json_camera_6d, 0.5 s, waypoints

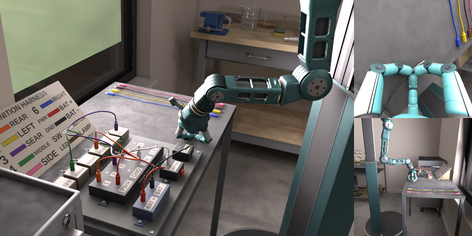R 62 61 1180, 8 54 84, 96 -28 8, 7, tips 0 -11 136, 11 6 134, -11 6 136. Base. Camera 1397, 6 -89 -46
{"arm": {"position": [0.062, 0.061, 1.180], "rotation": [-0.276, -0.798, 0.535, 0.958, -0.276, 0.082], "gripper": 0.007, "thumb": [0.000, -0.011, 0.136], "index": [0.011, 0.006, 0.134], "middle": [-0.011, 0.006, 0.136]}, "base": [0.000, 0.000, 0.000]}

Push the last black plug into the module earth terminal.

{"arm": {"position": [0.062, 0.056, 1.178], "rotation": [-0.276, -0.800, 0.533, 0.958, -0.276, 0.082], "gripper": 0.000, "thumb": [0.000, -0.008, 0.133], "index": [0.008, 0.005, 0.134], "middle": [-0.005, 0.002, 0.132]}, "base": [0.000, 0.000, 0.000]}
